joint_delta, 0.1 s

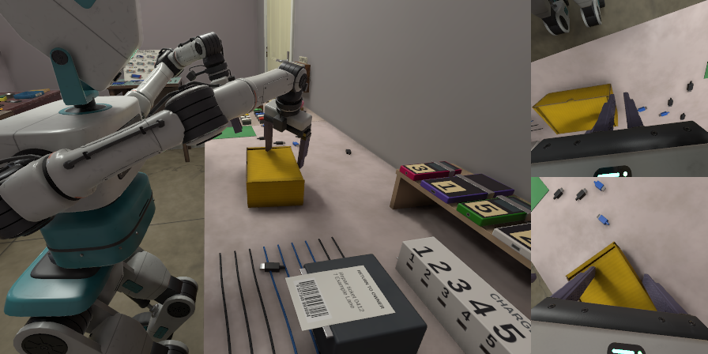R joints 111 -9 -103 44 -51 78 5, 536 140 77, 1 35 -94, 71 -66 -24, 112. L joints 144 59 -111 119 113 -91 54, 397 250 139, 28 -2 -96, 5 100 0, 20. Torso joints 247. Camera 405 -637 405, 8 89 -46, 100 -10 -1

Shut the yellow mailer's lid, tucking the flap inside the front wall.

R499495499494499503499513
